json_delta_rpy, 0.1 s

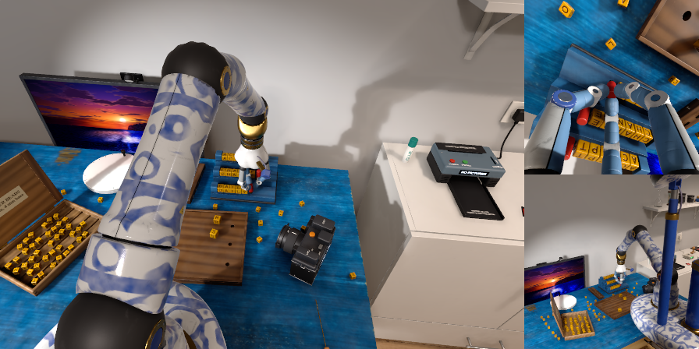R 599 -106 66, 0 1 -100, 1 100 1, 8, tips 0 -12 146, 11 6 146, -10 6 146. Base. Camera -78 -167 731, 73 3 -68, 7 -100 3

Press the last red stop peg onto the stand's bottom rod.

{"arm": {"position": {"x": 0.2, "y": -0.1, "z": -1.1}, "grip": 0.04, "index": {"index_x": -0.1, "index_y": 0.0, "index_z": -1.0}, "middle": {"middle_x": 1.1, "middle_y": 0.0, "middle_z": -1.0}}}
